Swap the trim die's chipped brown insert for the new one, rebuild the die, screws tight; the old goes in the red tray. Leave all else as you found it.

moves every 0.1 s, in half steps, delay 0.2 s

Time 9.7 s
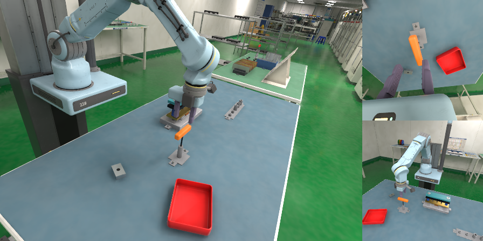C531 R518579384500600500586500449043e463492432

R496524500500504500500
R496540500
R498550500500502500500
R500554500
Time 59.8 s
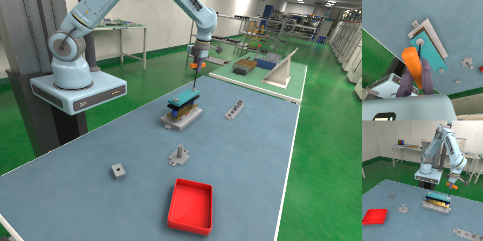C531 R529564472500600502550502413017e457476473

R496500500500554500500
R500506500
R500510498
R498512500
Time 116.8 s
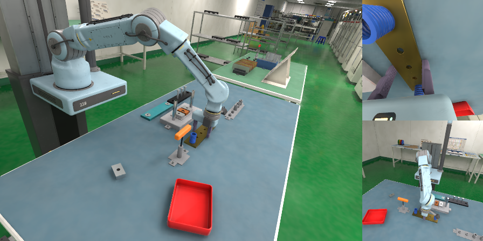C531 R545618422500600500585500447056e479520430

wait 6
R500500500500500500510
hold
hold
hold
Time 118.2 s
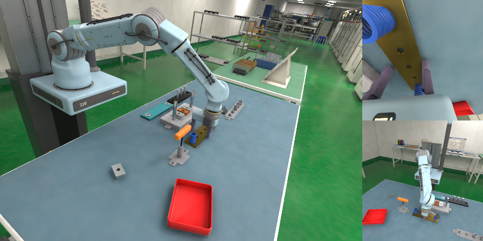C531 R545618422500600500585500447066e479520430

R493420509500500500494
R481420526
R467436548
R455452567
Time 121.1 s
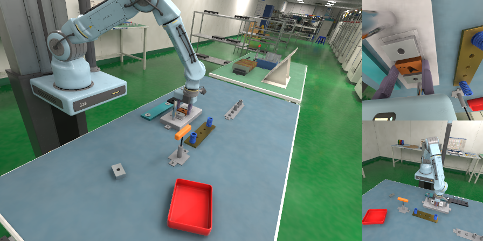C531 R524611453500600500585500447050e473497447

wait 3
R500486500
R500470500
R500442496e475466491
R501420492e464456488
R502408478
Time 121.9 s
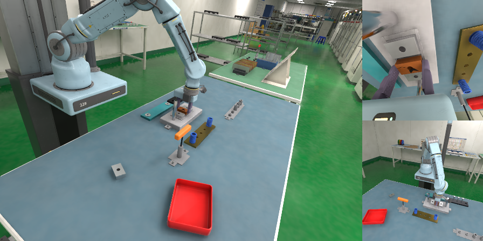C531 R524608453500600500585500447050e471495447

R502406464500498500500
R501416441500486500500
R501436423498472500500
R504458407498460500500
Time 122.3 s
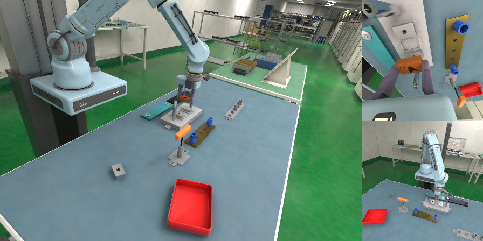C531 R524589449500600500585500448050e462485444

R503476399498454500500
R502492395498452500500e484518431
R502500391498450500500
R502506393498450498500
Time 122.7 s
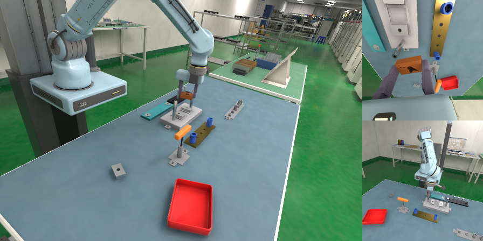C531 R524579430501600499596499473050e456483434

R502506393496450498500
R503506397496450500500
R502506395496450500500
R502506395496452500500
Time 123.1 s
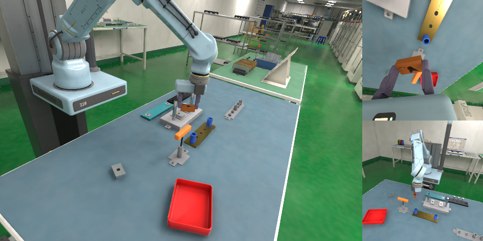C531 R524580407502600498599498510050e454489420

R502506393496452500500
R502508395496452500500
R502512395496450500500
R503516397496450500500
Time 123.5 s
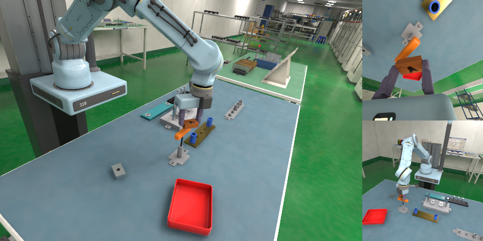C531 R525581384503600497589499545050e452498408

R503524397496450500500
R503532403496458500500
R503542405496464500500
R503554421496480500500
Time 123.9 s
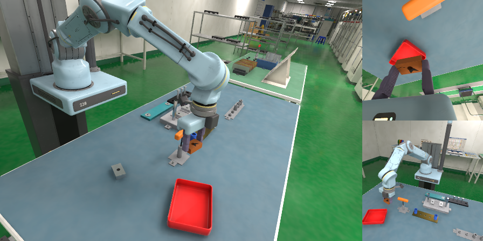C531 R525585361504600496567500575050e453511399

R503562437498494500500
R503564457
R502560478
R501542492
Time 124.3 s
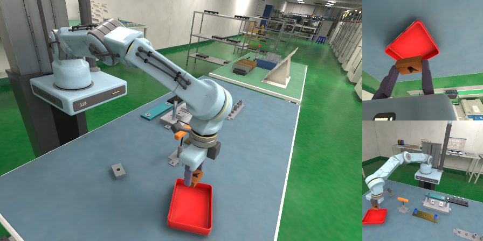C531 R525596344505600495553501585050e458532394

R502522498
hold
R500500502
hold
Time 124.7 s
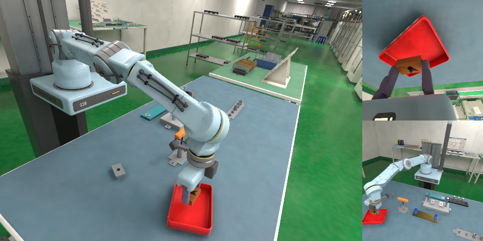C531 R525606340505600495553501585050e460543394

hold
R496498502500488502500
R491500505503476506500
R485504510505462509500
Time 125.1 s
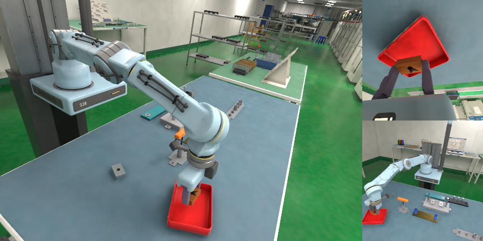C531 R525606341505600495554502584050e460543394

R481510514505452509500
R485520510505464508500
R491528505502482504500
R496536502
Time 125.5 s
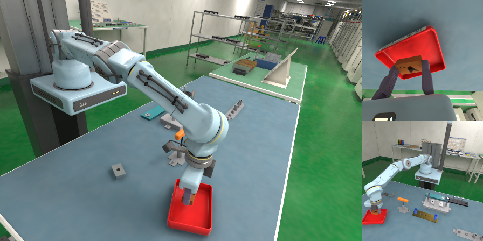C531 R522607343500600499529501596050e460542393

R498532500
R500526500
R502518500
hold
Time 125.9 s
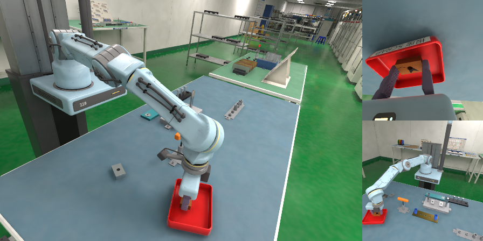C531 R521614343499600500521500598050e460546393

hold
R500504500500498500510
R500504500500498500508
hold
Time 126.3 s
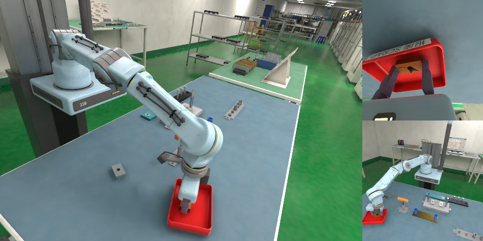C531 R521616343499600500521500598050e460547393

hold
R500496500
R500484502
R501468506e489472493
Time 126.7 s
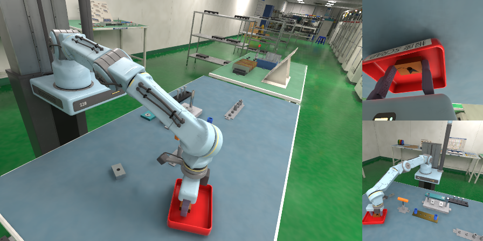C531 R521617343499600500520500598058e460547393

R494440505
R486420502500506500503
R471430507500530500500
R457454511500556500500e461406496
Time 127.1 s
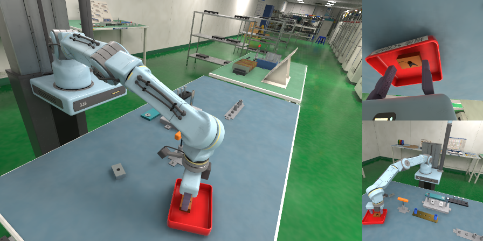C531 R521610344499600500521500598058e458541392

R445476512500576500500e467406508
R437488515500588498500e480408522
R433496514500596498500e494414539
R429496514500604500500e494426539
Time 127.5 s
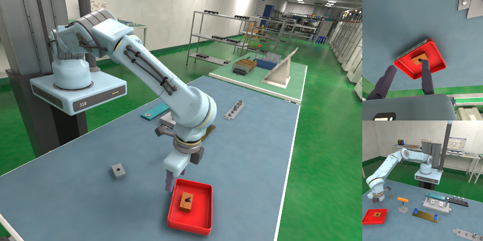C531 R512599346499600500555501584058e451521391

R429496514500604500500e487436532
R427498514500604500500e485446526
R427496516500606500500e485448528
R428498518500606500500e487454528
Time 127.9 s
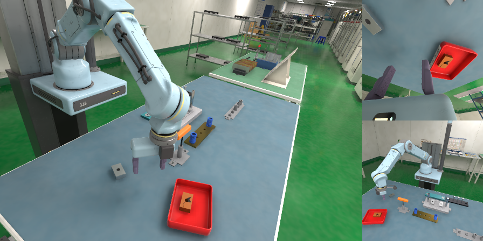C531 R497598350500600500597500524061e448505399

R429500516500604500500
R431502516500602500500
R443508512500582500500
R459520509500552500500
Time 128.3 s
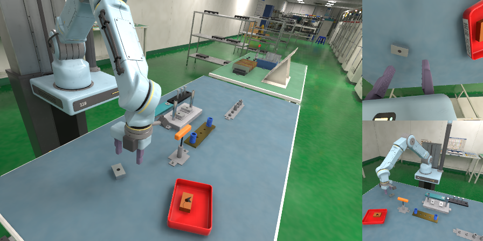C531 R482598353500600500585500447061e446495405

R472530505500528500500
R486532504
R496526500
R500514500
